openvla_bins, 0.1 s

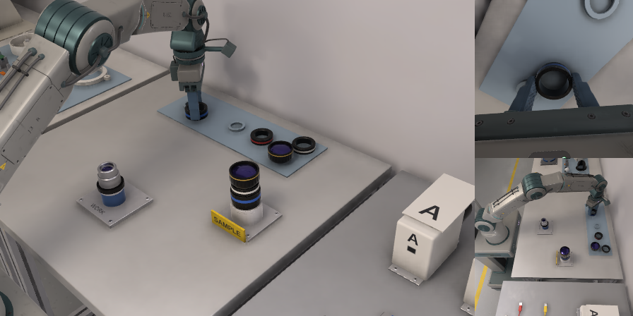R -94 -115 1314, 6 82 57, -3 57 -82, 50. Camera 683, -6 -81 -58

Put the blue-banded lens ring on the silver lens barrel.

127 119 121 127 116 120 107
